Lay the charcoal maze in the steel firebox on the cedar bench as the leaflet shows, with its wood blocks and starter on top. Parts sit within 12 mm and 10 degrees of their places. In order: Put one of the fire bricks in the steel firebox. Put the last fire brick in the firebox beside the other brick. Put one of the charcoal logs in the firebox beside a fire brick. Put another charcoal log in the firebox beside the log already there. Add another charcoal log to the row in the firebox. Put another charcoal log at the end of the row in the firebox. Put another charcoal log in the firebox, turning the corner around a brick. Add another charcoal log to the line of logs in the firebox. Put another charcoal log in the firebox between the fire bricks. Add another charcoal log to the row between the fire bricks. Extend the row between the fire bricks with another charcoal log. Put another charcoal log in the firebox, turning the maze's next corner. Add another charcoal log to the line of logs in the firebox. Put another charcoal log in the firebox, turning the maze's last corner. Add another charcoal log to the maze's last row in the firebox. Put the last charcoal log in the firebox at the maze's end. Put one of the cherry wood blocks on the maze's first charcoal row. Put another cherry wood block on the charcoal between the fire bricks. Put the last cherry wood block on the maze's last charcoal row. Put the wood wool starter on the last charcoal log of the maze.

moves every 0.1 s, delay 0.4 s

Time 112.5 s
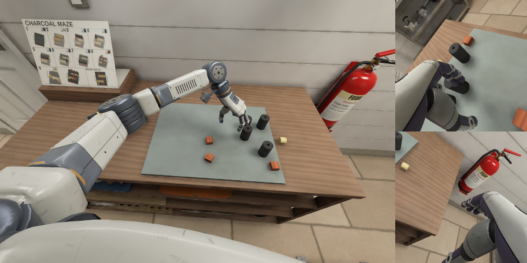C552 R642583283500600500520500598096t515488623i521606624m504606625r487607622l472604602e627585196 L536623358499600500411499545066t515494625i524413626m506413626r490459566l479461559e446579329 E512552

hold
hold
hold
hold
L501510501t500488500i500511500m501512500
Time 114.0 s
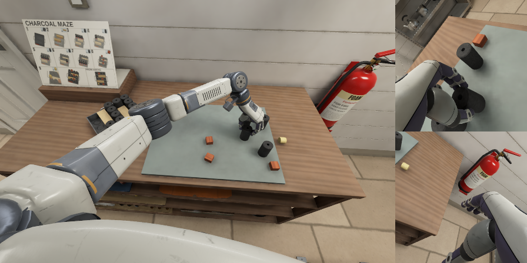C552 R642583283500600500520500598096t515488623i521606624m504606625r487607622l472604602e627585196 L553631358500600500411500546035t515480625i524430626m507430627r490459566l479461559e466580326 E512552

L499483500l501499498
L492469501t501478495i499512497r500500497l500500498
L483460500e477484511
L469462500t501479495m500511497r500499497l500500498
L456469500
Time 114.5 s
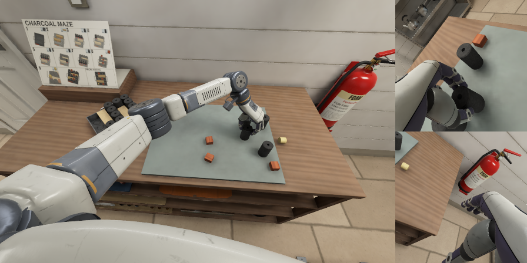C552 R642583283500600500520500598096t515488623i521606624m504606625r487607622l472604602e627585196 L553630357500600500411500546033t516479624i523430626m506431625r490459562l479461556e466580326 E512552

L446480501r500499497l500499498
L444489501
L442496500e447502496
L443499500r500499499l500499499e448503492
L441500500e450502490
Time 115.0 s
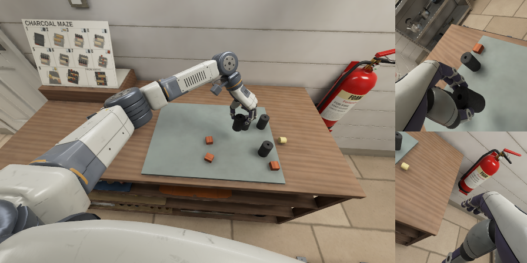C552 R642583283500600500520500598096t515488623i521606624m504606625r487607622l472604602e627585196 L539613358500600501411500545033t516479624i524431626m506431626r490459558l479460553e452575330 E512552

L442500501e453501488
L441500501e453499485
L443500500e456498483
L442500500e458496482
L442500500
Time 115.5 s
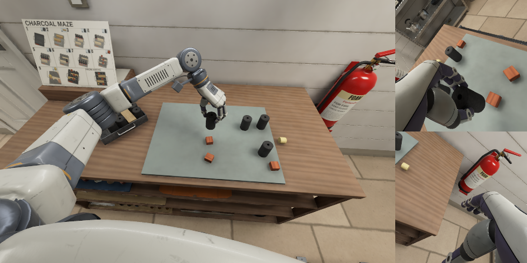C552 R642583283500600500520500598096t515488623i521606624m504606625r487607622l472604602e627585196 L509611357500600500411500545033t516479624i524431626m506431626r490458556l478459551e426576327 E512552

L442500501
L442500500
L442499501
L442500500
L442500500
